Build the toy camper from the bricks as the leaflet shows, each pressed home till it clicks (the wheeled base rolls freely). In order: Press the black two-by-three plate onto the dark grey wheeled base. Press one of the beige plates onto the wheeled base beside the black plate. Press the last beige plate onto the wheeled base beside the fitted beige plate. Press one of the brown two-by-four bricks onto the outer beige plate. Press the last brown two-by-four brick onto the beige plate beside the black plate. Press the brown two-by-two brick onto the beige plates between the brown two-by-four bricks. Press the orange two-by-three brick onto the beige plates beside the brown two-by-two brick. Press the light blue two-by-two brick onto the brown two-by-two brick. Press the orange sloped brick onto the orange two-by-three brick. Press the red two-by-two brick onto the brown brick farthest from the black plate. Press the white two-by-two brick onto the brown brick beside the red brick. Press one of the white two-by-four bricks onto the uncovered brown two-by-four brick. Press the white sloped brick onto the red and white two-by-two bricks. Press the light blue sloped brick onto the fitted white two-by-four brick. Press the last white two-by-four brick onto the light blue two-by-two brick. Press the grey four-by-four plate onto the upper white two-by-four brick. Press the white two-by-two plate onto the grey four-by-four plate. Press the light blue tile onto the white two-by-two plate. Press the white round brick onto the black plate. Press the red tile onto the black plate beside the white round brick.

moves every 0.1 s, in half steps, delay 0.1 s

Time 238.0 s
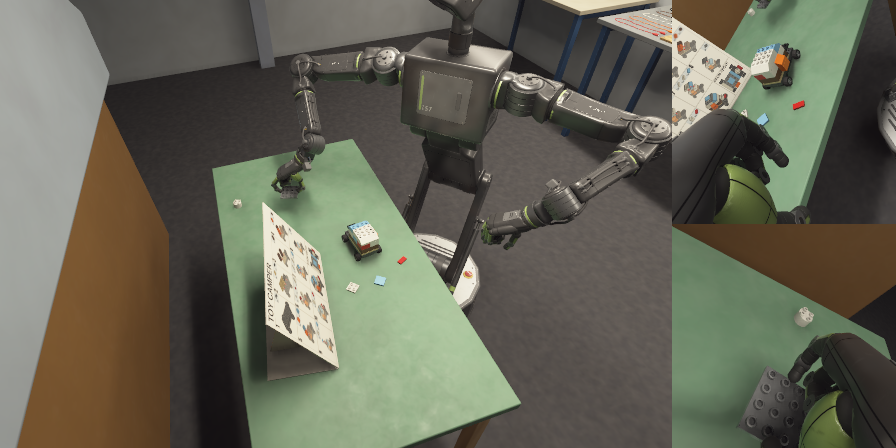C544 R452738537501600497402500480036t516512612i515581613m506545563r490542557l478541551e464652610 L600708440500600500590500456025t516481624i515426625m506456574r490460566l478461559e683643463

R587476427498426499500
R587476425498426499500
R587476427498426499500
R587474427498426499500
R587476427498426499500
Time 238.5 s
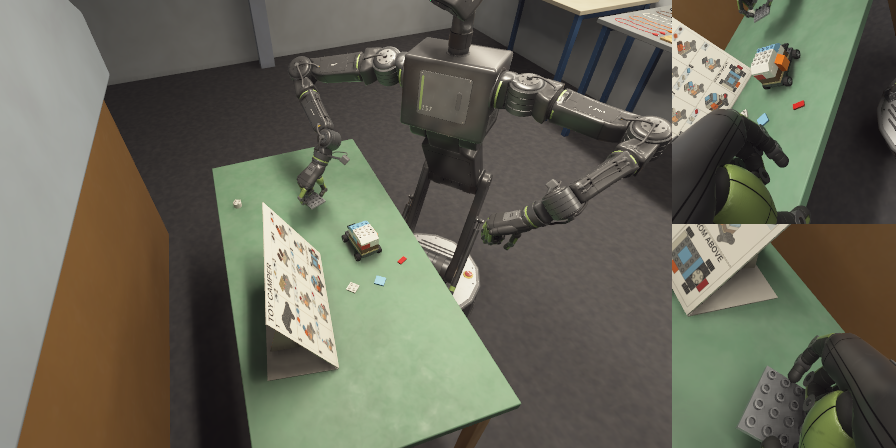C544 R476732517504600497439500421036t516512612i515581613m506545563r490542557l478541551e462653605 L600708440500600500590500456025t516481624i515426625m506456574r490460566l478461559e683643463

R587476425498426499500e486502450
R587476425499426496500
R585474426500426498500
R585476428500424498500
R585476428501426498500
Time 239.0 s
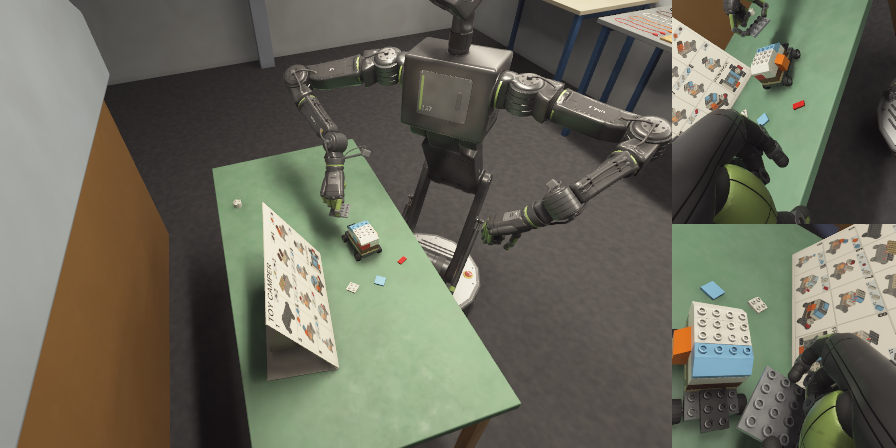C544 R500726496507600501505500400036t516512612i515581613m506545563r490542557l478541551e459653586 L600708440500600500590500456025t516481624i515426625m506456574r490460566l478461559e683643463

R582480431501430498500e498476389
R572490439500438498500e505478396
R544512462500462498500e508496432
R518528487500484498500e507512469
R502522501e503508489
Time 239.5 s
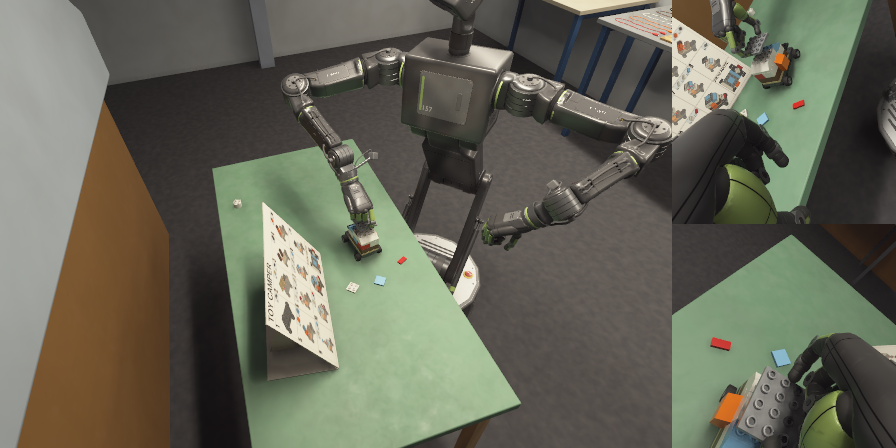C544 R513728485508600504542500409036t516512612i515581613m506545563r490542557l478541551e460651565 L601708440500600500590500456025t516481624i515426625m506456574r490460566l478461559e683643463

R499508504
hold
hold
R496508499500498500500
R491518498500496500500
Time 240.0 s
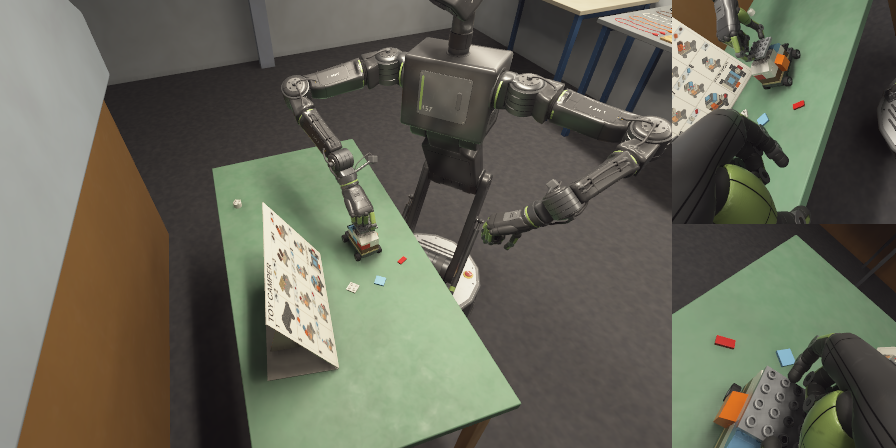C544 R513729485508600504542500409036t516512612i515581613m506545563r490542557l478541551e460651564 L601708440500600500590500456025t516481624i515426625m506456574r490460566l478461559e683643463

R494516499
R499510502
R501506504
R500504502
hold
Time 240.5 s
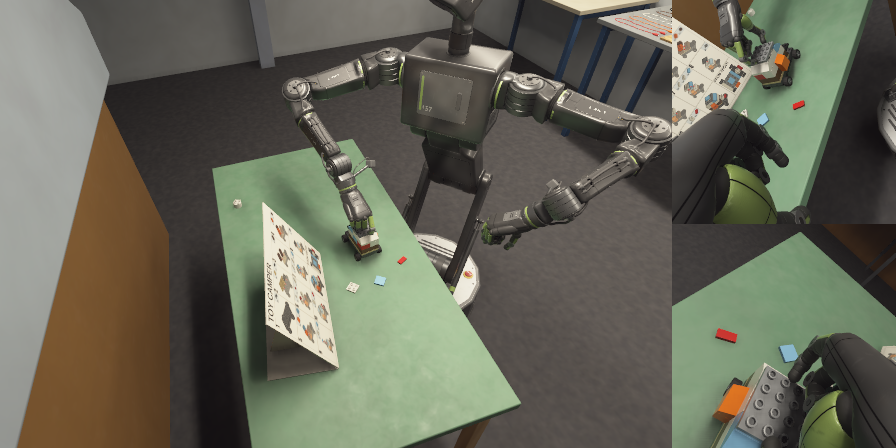C544 R512732485508600504544500410036t516512612i515581613m506545563r490542557l478541551e461653563 L600708440500600500590500456025t516481624i515426625m506456574r490460566l478461559e683643463

hold
hold
R500512502505500503500t500517497i502483496
R500522502509500504500t501523495i503477493l500501500
R499530504514500505500t501524495r500501499
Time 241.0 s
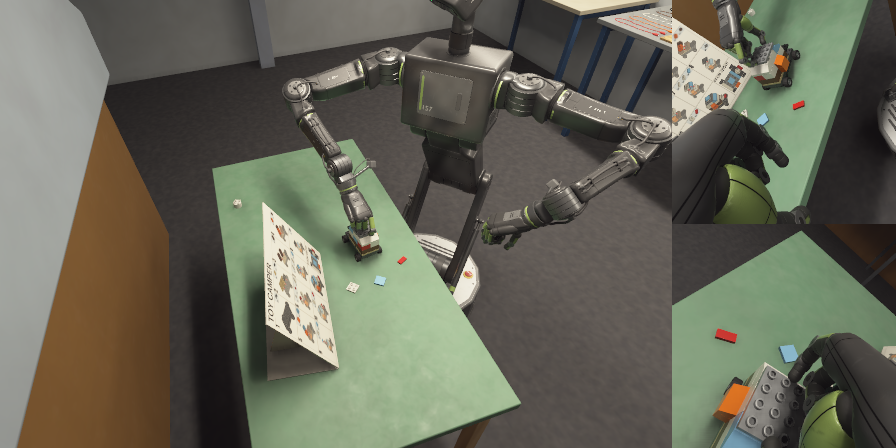C544 R513733484507600507544503410036t516511612i515580612m506545563r490542557l478542551e461653561 L601708440500600500590500456025t516481624i515426625m506456574r490460566l478461559e683643463

R498536507516500506500t502525494
R497536511506500501500
R494536516495500495500i503479495
R492534518490500494500
R494534516493502496500
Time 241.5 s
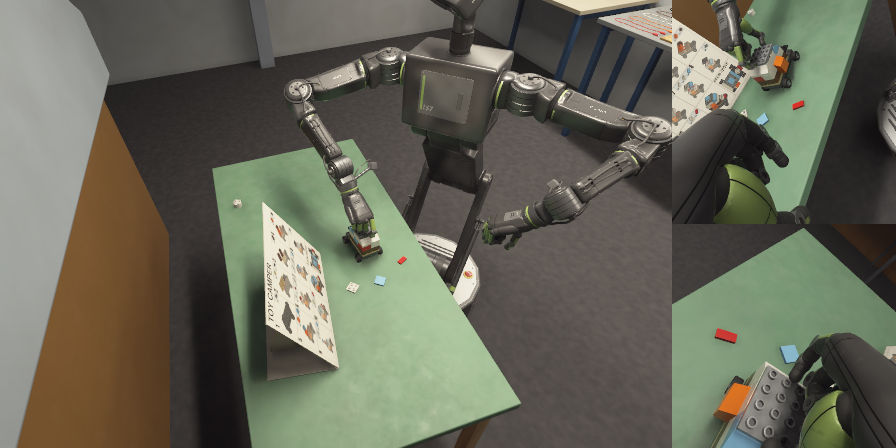C544 R513733483508600504544500410037t516511610i515581611m506545563r490543556l478542551e461654562 L601708440500600500590500456025t516481624i515426625m506456574r490460566l478461559e683643463

R495532512504502501500t501524496
R496532509516500506500
R496532509511500503500
R495530512501500498500t501523497i503479496
R493518514t500520498i502483498
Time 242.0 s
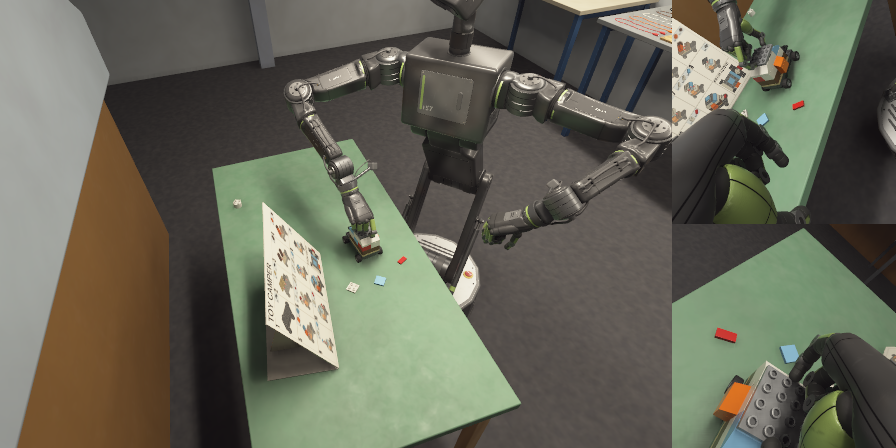C544 R513733483508600504544501410037t516511610i515581611m506545563r490543556l478542551e461654561 L601708440500600500590501456025t516481624i515426625m506456574r490460566l478461559e683643463

R495508514504502501500t500515499i502486498m500500501r500500501l501499501
R498506509t499511500i501490499m500500502r500499502
Rt500507500i501494500m500499503r500499503l501499502
Rt500506500i501495500m500499504r500499503l501499503
Rm500499504r500499503
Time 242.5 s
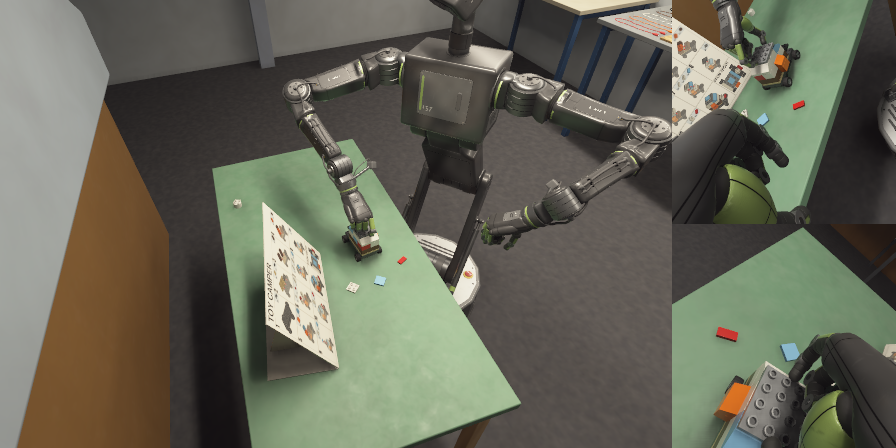C544 R512733484507600506543502410036t516512611i515581611m506544567r490542559l479540553e461653562 L600708440500600500590500456025t516481624i515426625m506456574r490460566l478461559e683643463

Ri500495500l500499502
Rt500505500m500500502r500499502l500500502
hold
hold
hold
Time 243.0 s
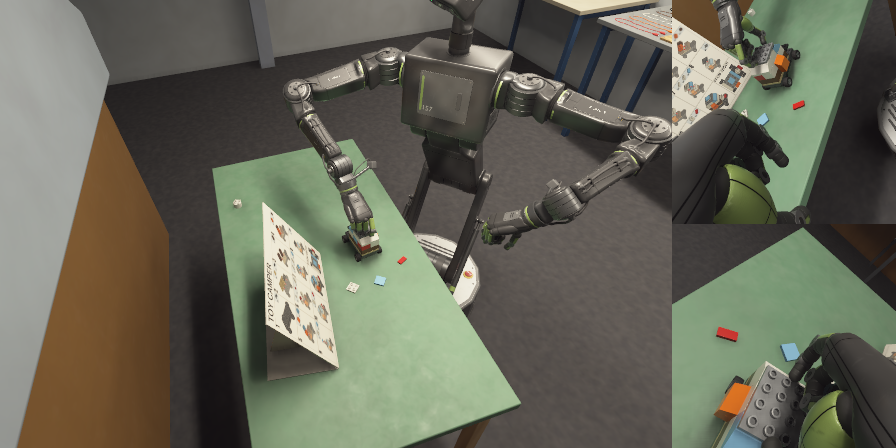C544 R512733484507600506543502410036t516512611i515581611m506543570r490541562l478540556e461653562 L601708440500600500590500456025t516481624i515426625m506456574r490460566l478461559e683643463

R497506505t500503500i500497500
Rt500501500i500499500
R497504505t500499502i500502503
R499500504t500496506i500502506
R499484504t500493510i500507511m500500501e498488500
R499464502t500495509i501505509m500500502r500500502l500500501e496474501
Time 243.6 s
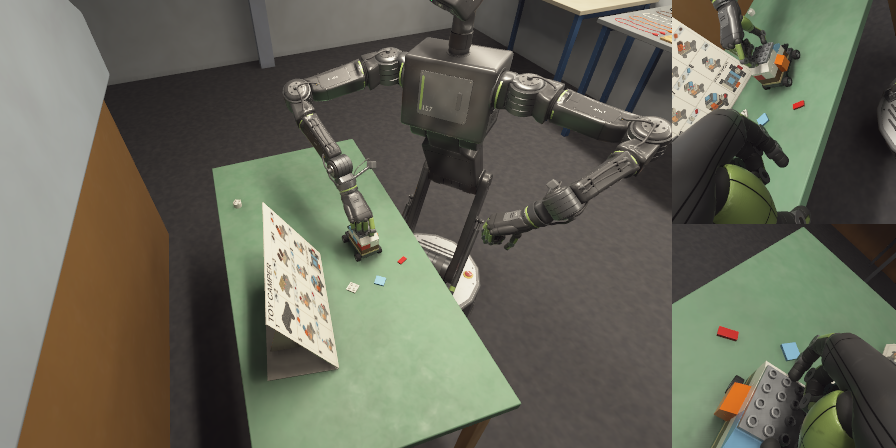C544 R512733485507600507543503410041t516508615i515585616m506543570r490541562l478540556e461652562 L600708440500600500590500456025t516481624i515426625m506456574r490460566l478461559e683643463

R501458498498500500500t499499504m500500503l500500502
R506464492497500505500i500500501m500500503r500500502
R511480479494502510500r500500502
R517494467491502513500t500499500i499499499l500499501
R511500477492502508500t499499500
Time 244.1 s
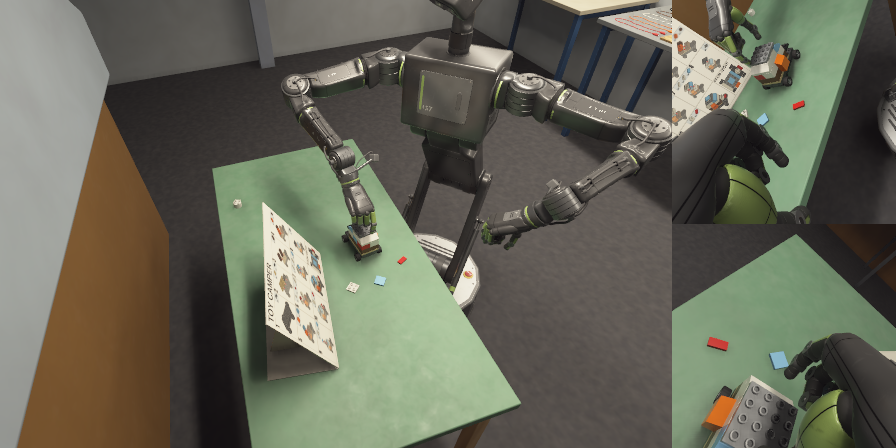C544 R514725480501600502543502409045t515506622i515589623m506543574r490540565l478540559e461650558 L600708440500600500590500456025t516481624i515426625m506456574r490460566l478461559e683643463

hold
R500498502l501500501
hold
hold
hold
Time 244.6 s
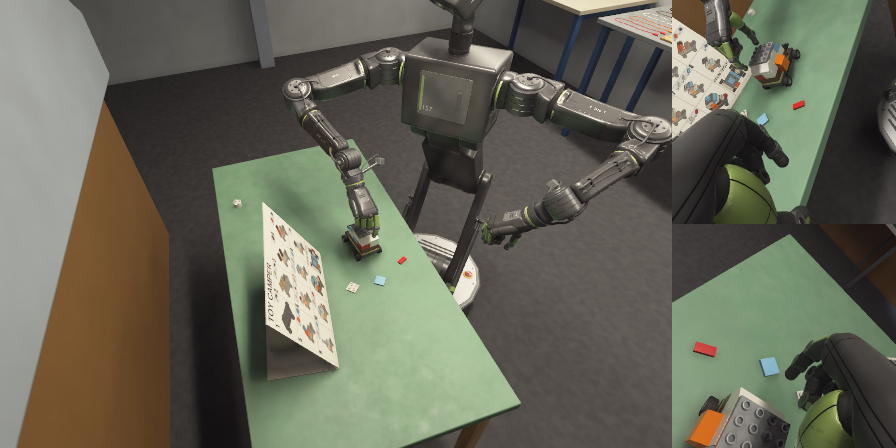C544 R515725478500600500542500409045t514505622i515588622m506543574r490540566l479539560e462651558 L600708440500600500590500456025t516481624i515426625m506456574r490460566l478461559e683643463

hold
R499500504
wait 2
R499498502
hold
R500504502
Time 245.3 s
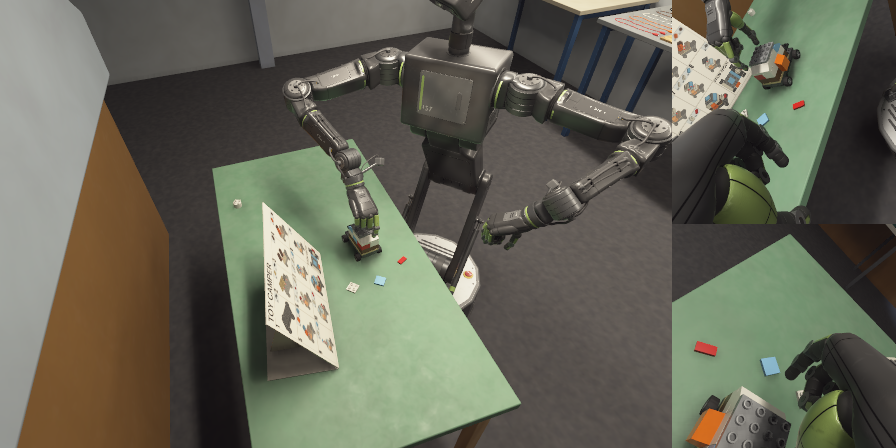C544 R514726478500600500542500409045t514505622i515588622m506543574r490540566l479539560e462651558 L600708440500600500590500456025t516481624i515426625m506456574r490460566l478461559e683643463

R501518506
R501528506
R501530504
R501528504
R498532507
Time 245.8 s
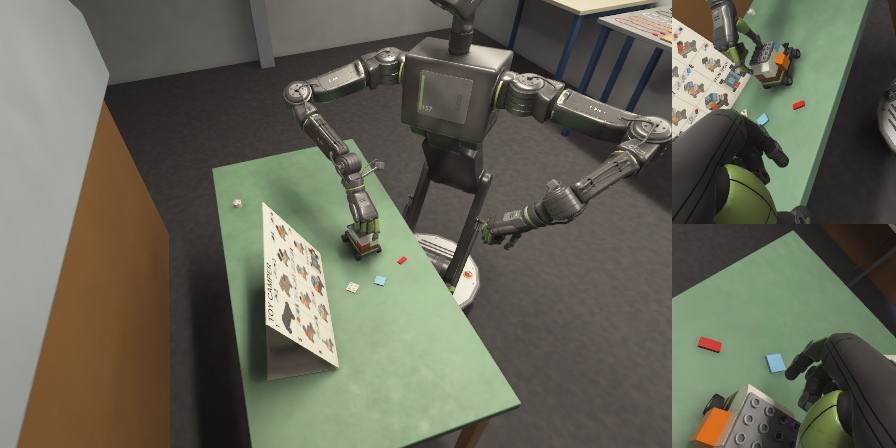C544 R515730478500600500542500409045t513506621i515588622m506543574r490540566l479539560e462654557 L601708440500600500590500456025t516481624i515426625m506456574r490460566l478461559e683643463

R496536507
hold
R494524508
R494514508t501498501
R496504507
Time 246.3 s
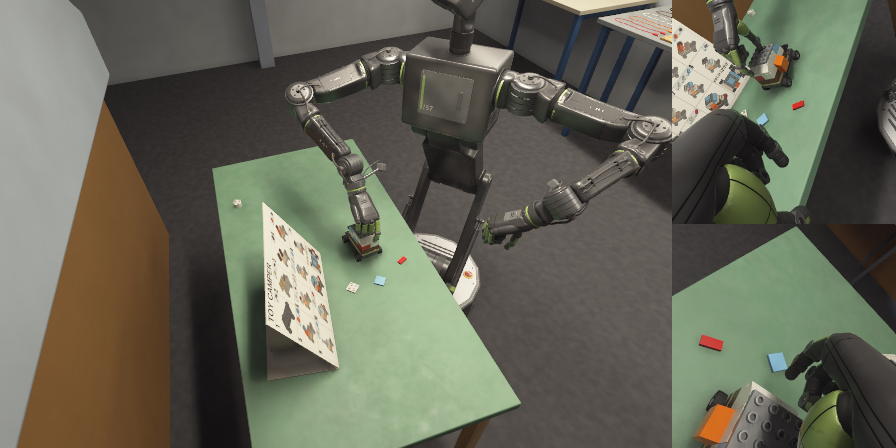C544 R515731478498600502542502409044t512507621i515588622m506543574r490540566l479539560e463654556 L601708440500600500590500456025t516481624i515426625m506456574r490460566l478461559e683643463

R498500507t501498500
R499496504t501499499
R499494504t501500499
R500490502t501501499
R500490502t501501501
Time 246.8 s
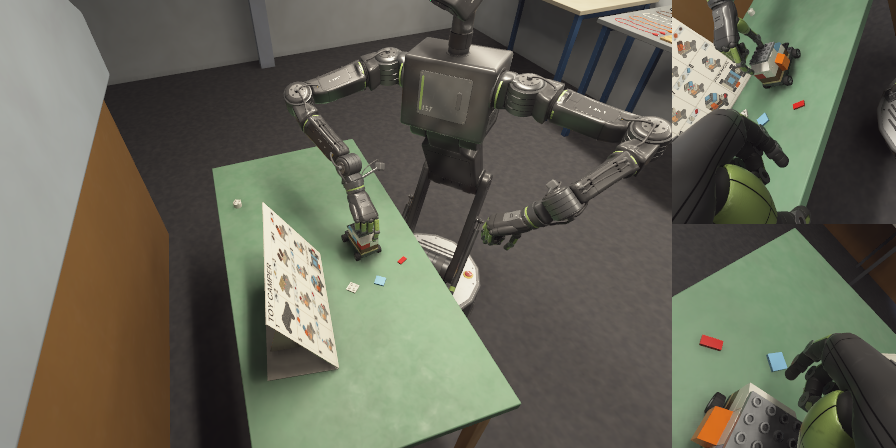C544 R515730479500600501542501409046t514505621i515588622m506543574r490540566l479539560e462654558 L600708440500600500590500456025t516481624i515426625m506456574r490460566l478461559e683643463

R499486502t500500501
R499482502e498484499
R500482484
R500490451
R499500445
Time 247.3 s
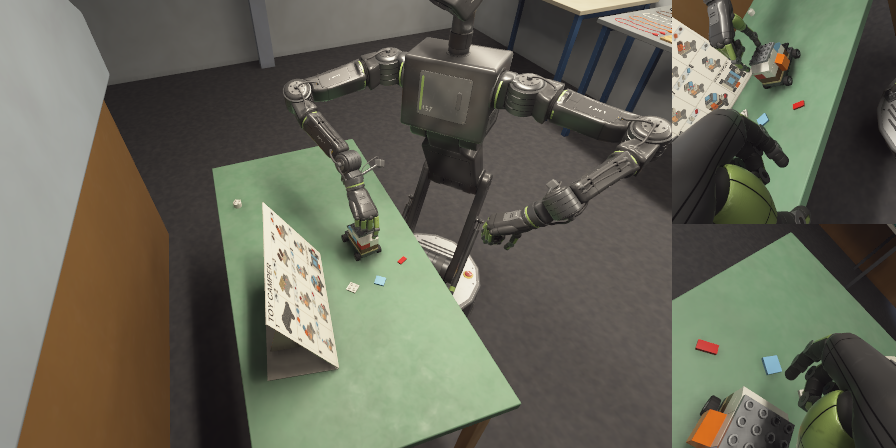C544 R515727476500600500542500409046t514505621i515588622m506543574r490540566l479539560e463651554 L600708440500600500590500456025t516481624i515426625m506456574r490460566l478461559e683643463

R499512471
R499522496
R499528506
R497526505
R497530505
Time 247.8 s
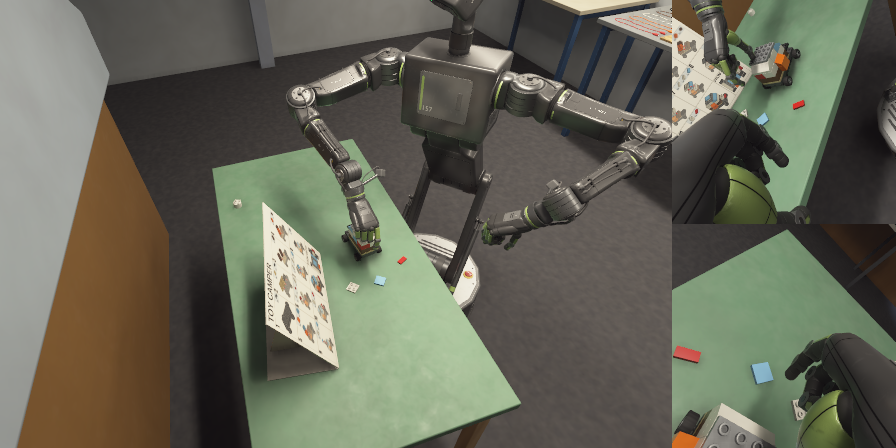C544 R515730469500600500542500409045t513506621i515588622m506543574r490540566l479539560e465653550 L601707440500600500590500456025t516481624i515426625m506456574r490460566l478461559e683643463

R498534507t500500501
R498532507
R496526509
R495514512t500498500
R494506510
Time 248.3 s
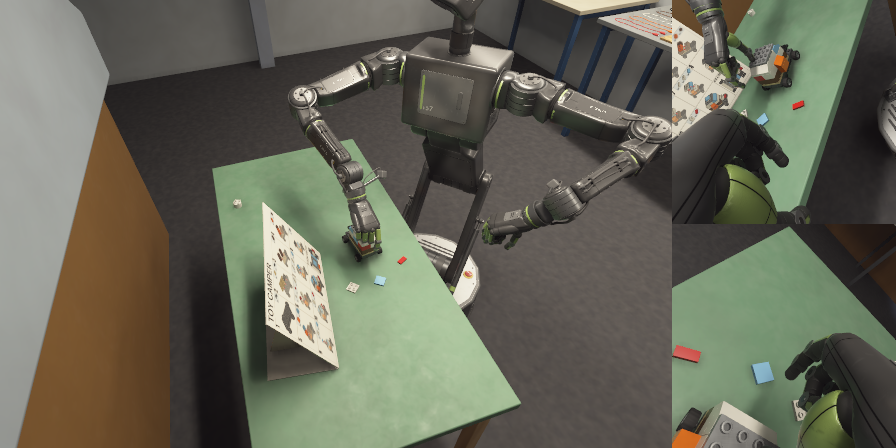C544 R515731469499600502542502409044t513507622i515588622m506543574r490540566l479539560e465653549 L601708440500600500590500456025t516481624i515426625m506456574r490460566l478461559e683643463

R497500505
R499494504
R501492504t500501500
R501492504t501501500
R499492504
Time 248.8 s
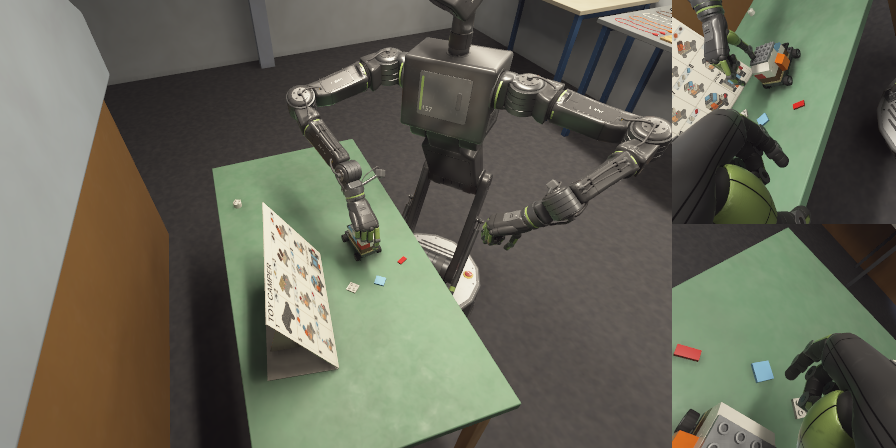C544 R515730470500600501542501409046t513505621i515588622m506543574r490540566l479539560e465653551 L600708440500600500590500456025t516481624i515426625m506456574r490460566l478461559e683643463

R499486502t502500500
R500480502e499484496
R513482518
R533490543t499500500
R534500545
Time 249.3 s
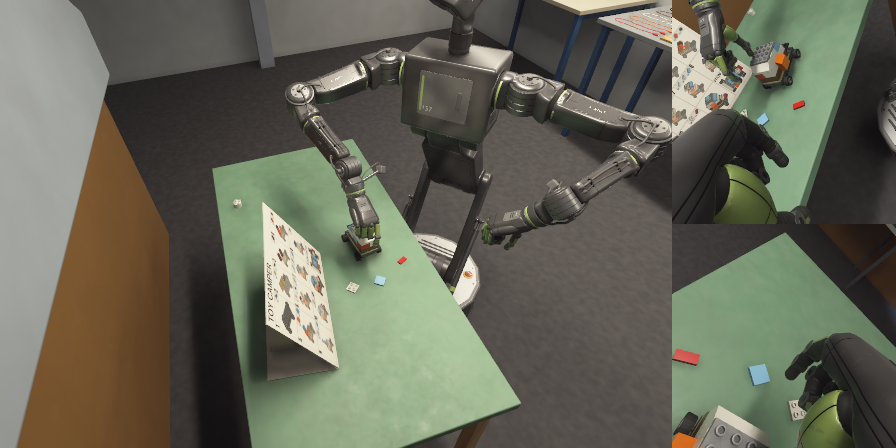C544 R516727472500600500542500409045t515505621i515588622m506543574r490540566l479539560e463652553 L600708440500600500590500456025t516481624i515426625m506456574r490460566l478461559e683643463

R517512527
R504522509
R500530502
R500528500
R499528504
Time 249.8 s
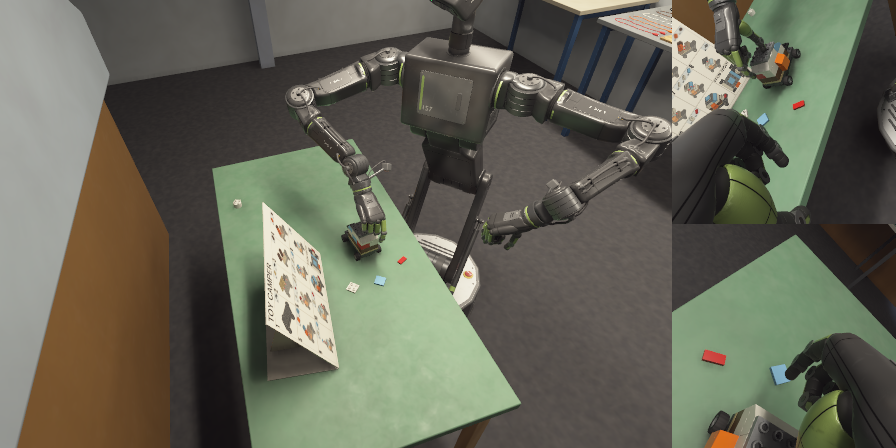C544 R520730477500600500542500409045t514506621i515588622m506543574r490540566l479539560e464655553 L600708440500600500590500456025t516481624i515426625m506456574r490460566l478461559e683643463

R498532507
hold
R494524508t501499501
R494512508
R494504508
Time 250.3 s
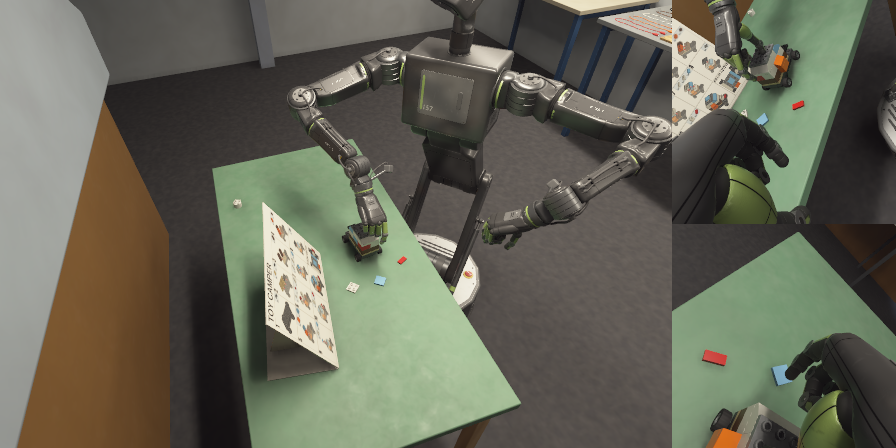C544 R521731477499600502542502409044t513507621i515588622m506543574r490540566l479539560e464655552 L601708440500600500590500456025t516481624i515426625m506456574r490460566l478461559e683643463

R495498505
R497494505t501500500
R499492504
R501490504t501500500
R500490502t501499500
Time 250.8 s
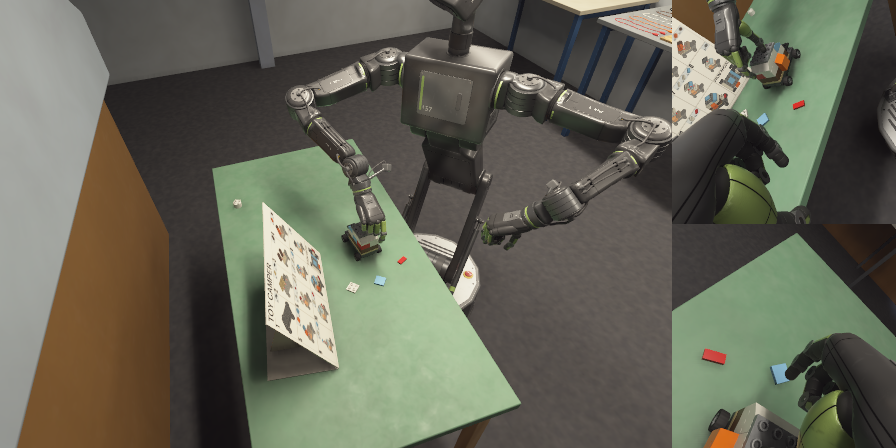C544 R520730477500600501542501409045t514506621i515588622m506543574r490540566l479539560e464655554 L600708440500600500590500456025t516481624i515426625m506456574r490460566l478461559e683643463

R500488502t500499500e499486496
R500482502
R500482502
hold
R499496502
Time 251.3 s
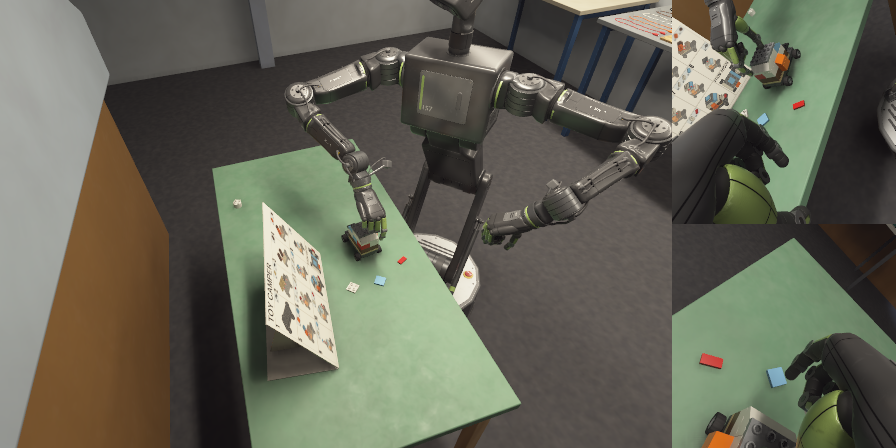C544 R520727477500600500542500409046t514505621i515588622m506543574r490540566l479539560e463652554 L600708440500600500590500456025t516481624i515426625m506456574r490460566l478461559e683643463

hold
Rt499500500
hold
R500494502t501502498i500496494
R498474500500502500500t502510491i501488485
R492456492500510500500t503513486i502489487
